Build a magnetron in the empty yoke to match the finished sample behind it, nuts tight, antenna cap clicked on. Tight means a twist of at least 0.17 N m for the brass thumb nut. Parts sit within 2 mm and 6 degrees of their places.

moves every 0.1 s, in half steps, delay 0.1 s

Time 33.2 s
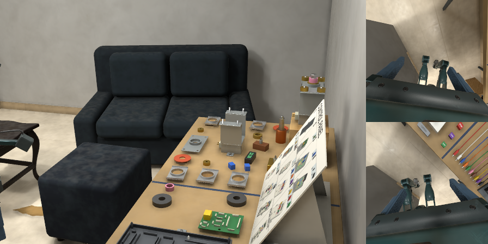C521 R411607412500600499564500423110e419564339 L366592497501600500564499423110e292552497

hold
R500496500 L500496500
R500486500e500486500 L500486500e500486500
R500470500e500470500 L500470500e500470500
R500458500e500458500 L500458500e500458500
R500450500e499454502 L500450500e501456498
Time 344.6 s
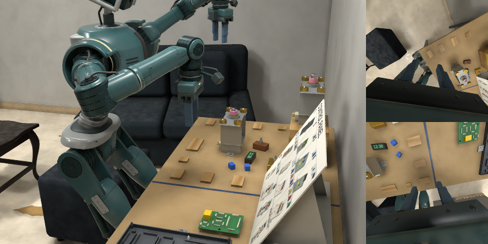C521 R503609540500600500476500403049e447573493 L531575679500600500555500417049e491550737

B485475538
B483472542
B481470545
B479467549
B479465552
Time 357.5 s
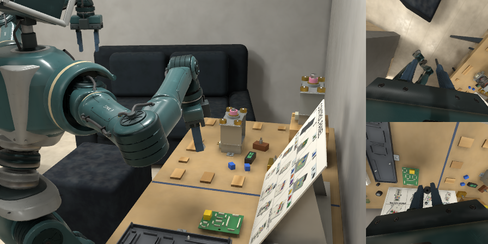C521 R506612508516599504474501596018e489572433 L409575644500600500600500499049e340550646

R471494627470404495500
R471494625469404499500
R471492625470402501500e584490679 Le500500500
R469492625470402503500e550450669
R469490626467402504500e525418661
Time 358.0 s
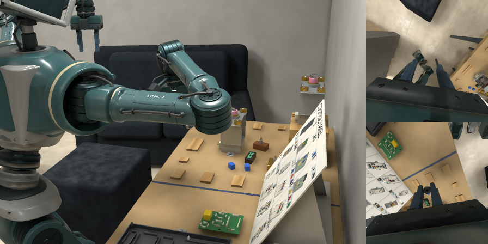C521 R499610541519598491409521536018e517571478 L409575644500600500600500499049e340550646

R471492625467402506500e500406655
R473492626467402511500e477406646
R475492620469408513500e462420635
R477492608471420512500e455448622
R480492590477434512500e459474598
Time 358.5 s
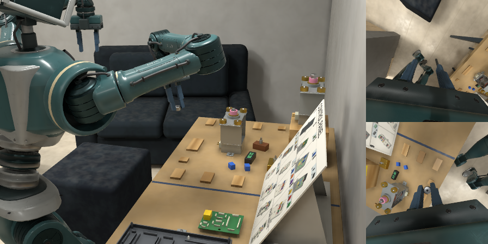C521 R492608573523595478414510450018e511550517 L409575644500600500600500499049e340550646

R486496565484454510500e464478566
R491498541489470507500e474484542
R496498520
R498500506499496502500
R502500501
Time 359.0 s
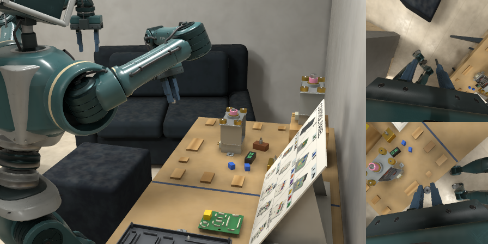C521 R490608583524594475429500430018e505547527 L409575644500600500600500499049e340550646

hold
hold
B501502497
B503505493
R499500502 B506508487
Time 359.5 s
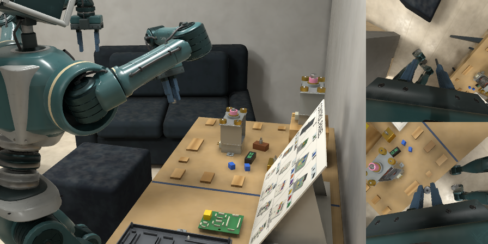C521 R490607582523594475428500431018e505547527 L410575644500600500600500498049e341550647

B508512482
B511515476
B513518471
B515521467
B517524463
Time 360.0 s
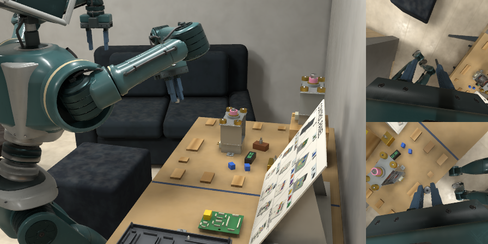C521 R494608584521594473422500437018e503547527 L420575652500600500599500488049e351550662

B519526458
B521528454
B522531451
B524533448
B526534445
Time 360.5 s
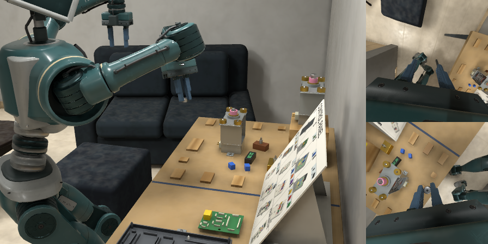C521 R500607584516594470412500452018e500547527 L439575665500600500596500471049e373550686

B527535442
B528537440
B528538439
B529538439
B529538438
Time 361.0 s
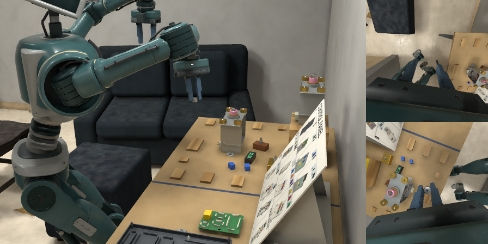C521 R508607584510594468405500470018e496547527 L464575675500600500588500453049e399550706

B529538438
B528538439
B528537440
B527536441
B526535443
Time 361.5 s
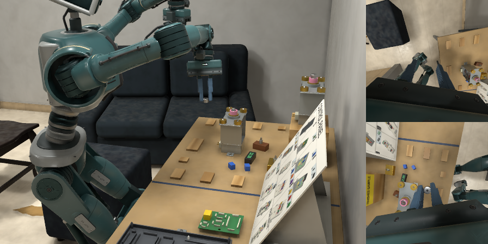C521 R517607581502594466400500495018e492547529 L497575680500600500574500433049e447550728

B525534445
B524533447
B523531451
B521528455
B519525459
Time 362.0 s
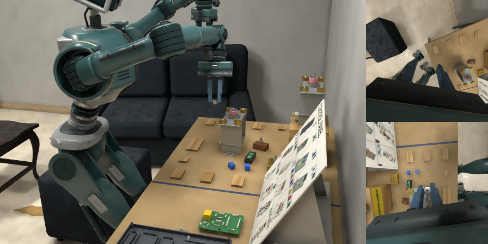C521 R523608577495594466401500514018e489547531 L522575678500600500560500420049e482550735

B516523463
B514520468
B512518473
B510514478
B508511483
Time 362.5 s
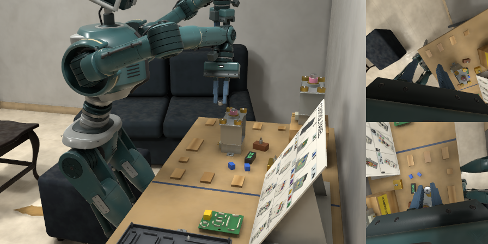C521 R527608575491594467403500525018e487547533 L537575675500600500550500414049e503550736

B505508487
B503505493
hold
hold
hold
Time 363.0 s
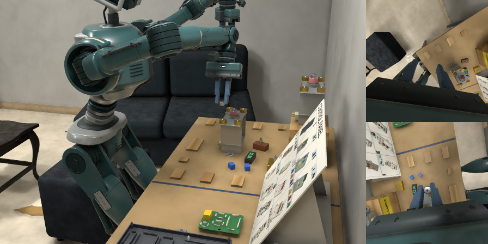C521 R527607574490594467404500527018e487547533 L540575674500600500548500412049e508550736

R508502515
R518506535
R530510558
R539514571
R540520573
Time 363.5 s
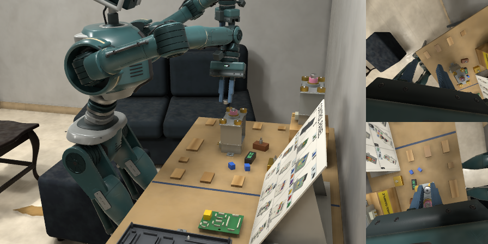C521 R532609583490594467404499527018e491548540 L540575674500600500548500412049e508550736

R536524566
R525526546
R513526525
R506516508
hold
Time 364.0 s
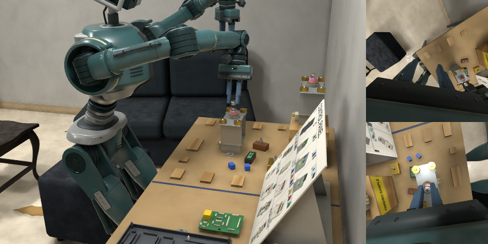C521 R539615595490594467404500527018e498553555 L540575674500600500548500412049e508550736

R500500500
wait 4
R500502500
R501502498
R501504498
R501508498
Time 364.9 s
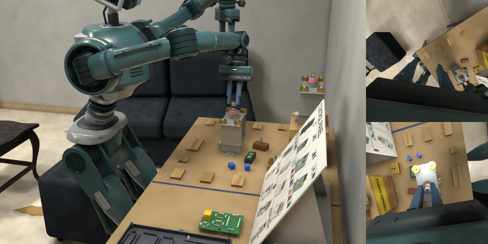C521 R539616595491594467404500527018e498554555 L540575674500600500548500412049e508550736

R500510500
R500510500
R500510500
R500510500
R500510500
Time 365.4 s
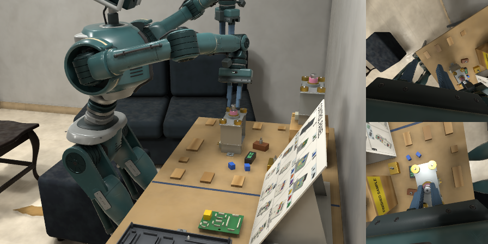C521 R539618595490594467404500527018e499555555 L540575674500600500548500412049e508550736

R500510500
R502508501
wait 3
R500504500
R500506500
hold
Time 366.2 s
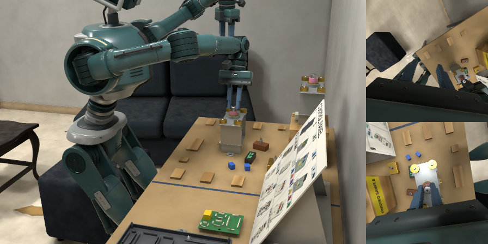C521 R539620595491594467404500527018e499556555 L540575674500600500548500412049e508550736

R500508500
R500510500
R500512500
hold
R501512503
R501514503
hold
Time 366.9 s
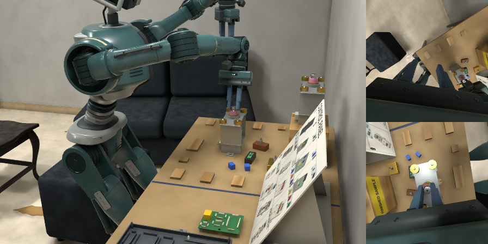C521 R539620595491594467404500527018e499556555 L540575674500600500548500412049e508550736

R500514500
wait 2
R500504500
R500494500
hold
R500492500
hold
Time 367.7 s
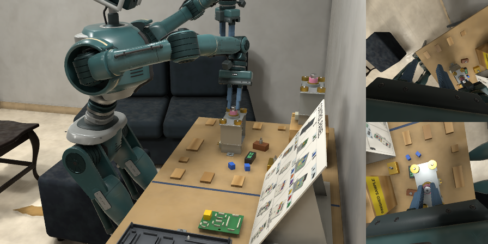C521 R539620595490594467404500527018e499556555 L540575674500600500548500412049e508550736

hold
R500500500
hold
hold
hold
R500500500
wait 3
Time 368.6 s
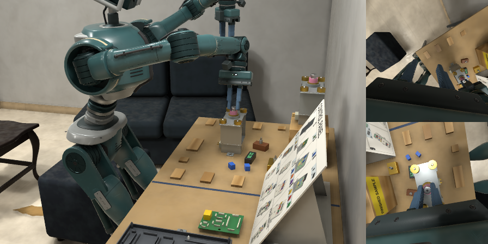C521 R539620595490594467404500527018e499556554 L540575674500600500548500412049e508550736

R500500500500500500512
hold
hold
hold
hold
R500488500
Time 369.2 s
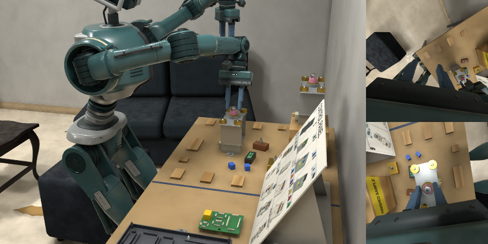C521 R539620595490594467404500527030e499556554 L540575674500600500548500412049e508550736

R500470500
R492462491502494501500
R481470475505482504505
R467480450512466508500
R456484427517450512504
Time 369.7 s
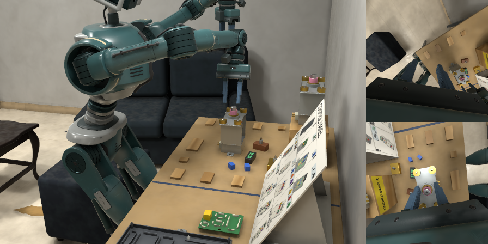C521 R535613589492595470401496514035e495552546 L540575674500600500548500412049e508550736

R445488409519436514500
R435492400521428515504
R432494397521424513500
R432494397520422510504
R432494397518420508500e382524400
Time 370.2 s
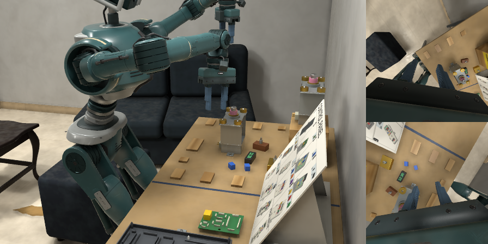C521 R519610564496599485414489450046e473556514 L540575674500600500548500412049e508550736

R432496395517420505503e374526414
R438496403516426503500
R447496416515438500500
R459498437510452501500
R472498456506466500500
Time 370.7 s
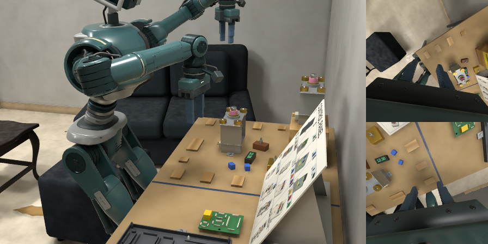C521 R504609541500600499460499409049e443563498 L540575674500600500548500412049e508550736

R484500476502482501500
hold
R499500497
R500500500500500500500
hold
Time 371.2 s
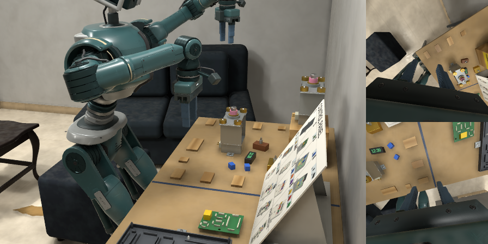C521 R501609537500600500467500406049e439565497 L540575674500600500548500412049e508550736

hold
hold
hold
hold
hold
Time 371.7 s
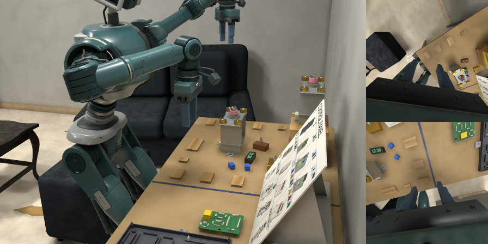C521 R501609538500600500467500406049e439565497 L540575674500600500548500412049e508550736

done
